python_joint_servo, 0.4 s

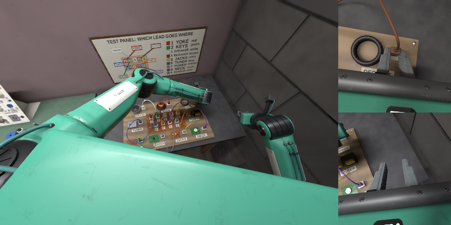R joints 0 35 -7 138 18 -86 -159, 499 -304 238, 70 0 -71, 10 -99 10, 30. L joints 73 -5 -114 60 44 -71 110, 702 -56 62, 58 25 -78, 39 -92 0, 17. Torso joints 780. Base. Camera 123 12 736, 52 11 -85, 20 -98 0
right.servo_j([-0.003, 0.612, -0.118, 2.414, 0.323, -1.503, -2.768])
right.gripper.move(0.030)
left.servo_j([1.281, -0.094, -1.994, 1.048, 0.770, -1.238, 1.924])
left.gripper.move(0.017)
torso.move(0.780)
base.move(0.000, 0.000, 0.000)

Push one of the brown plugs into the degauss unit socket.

right.servo_j([-0.007, 0.611, -0.119, 2.410, 0.319, -1.496, -2.769])
left.servo_j([1.266, -0.107, -2.016, 1.017, 0.771, -1.214, 1.931])
left.gripper.move(0.000)
torso.move(0.782)
